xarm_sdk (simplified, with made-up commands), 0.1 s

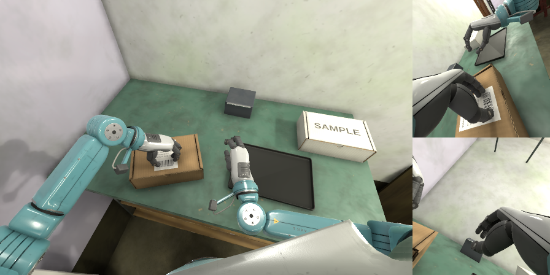R 424 -174 121, 85 -2 -53, 50 -28 82, 18, tips 15 30 124, 22 63 125, 4 63 125. L 451 25 87, 1 -1 -100, -19 98 -1, 40, tips 15 -19 124, 21 -75 125, 4 -74 125. Base. Head -15 52. Camera 110 -19 614, 60 -16 -79, -26 -97 0
right.set_servo_cartesian([423.8, -174.4, 121.3, 122.8, -12.9, 80.4])
right.set_gripper_position(163)
right.move_thumb(15.3, 29.7, 124.4)
right.move_index(21.6, 63.1, 125.0)
right.move_middle(4.1, 63.1, 125.0)
left.set_servo_cartesian([451.0, 25.4, 87.2, -179.6, 0.5, -168.9])
left.set_gripper_position(357)
left.move_thumb(15.0, -18.8, 124.1)
left.move_index(21.4, -74.6, 125.1)
left.move_middle(4.1, -73.7, 124.7)
base.move(0.0, 0.0, 0.0)
head.move(-14.9, 51.9)

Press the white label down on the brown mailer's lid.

right.set_servo_cartesian([424.6, -174.6, 121.1, 122.9, -12.9, 80.4])
right.set_gripper_position(368)
right.move_thumb(15.3, 16.3, 124.4)
right.move_index(21.0, 77.0, 125.0)
right.move_middle(4.1, 77.0, 125.0)
left.set_servo_cartesian([450.6, 26.6, 96.7, -179.5, 0.2, -168.3])
left.set_gripper_position(618)
left.move_thumb(16.1, -3.7, 124.6)
left.move_index(20.4, -92.4, 124.6)
left.move_middle(3.5, -94.9, 125.2)
base.move(0.0, 0.1, 0.0)
